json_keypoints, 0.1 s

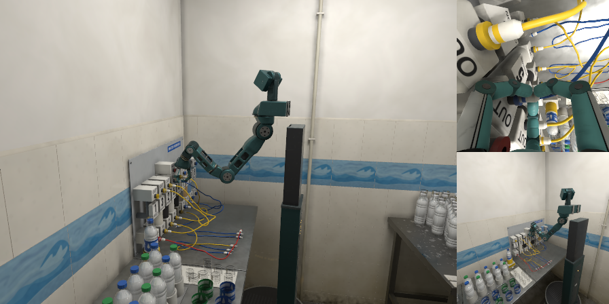R 544 172 320, 14 15 -98, -83 56 -3, 10, tips 0 -10 136, 9 5 135, -17 10 137. Base. Camera -249 1674 849, 30 -93 -20, -95 -31 1
{"arm": {"points": [527.5, 155.0, 437.3, 556.4, 164.1, 320.2, 531.5, 180.8, 319.2], "thumb": [0.0, -9.8, 135.8], "index": [9.2, 5.3, 135.1], "middle": [-16.9, 9.7, 136.8]}, "base": [0.0, 0.0, 0.000]}

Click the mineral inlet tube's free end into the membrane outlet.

{"arm": {"points": [524.1, 154.6, 437.2, 548.6, 166.8, 319.9, 532.1, 178.0, 319.3], "thumb": [0.0, 3.9, 123.4], "index": [-10.4, -6.5, 116.0], "middle": [10.4, -6.4, 114.9]}, "base": [0.2, 0.0, 0.000]}
